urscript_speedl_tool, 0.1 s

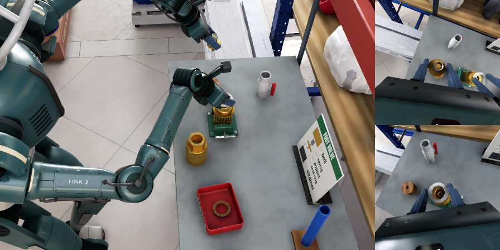R 118 941 831, 53 75 39, 59 0 -81, 48. L 89 874 1005, 60 79 12, 18 1 -98, 43. Camera 1071, 1 79 61, 100 -1 0

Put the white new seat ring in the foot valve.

speedl(in_tool([-0.022, 0.003, 0.023, 0.00, 0.00, 0.00]), a=5) # right
rq_move(159) # right
speedl(in_tool([0.000, 0.000, 0.000, 0.00, 0.00, 0.00]), a=5) # left
rq_move(170) # left
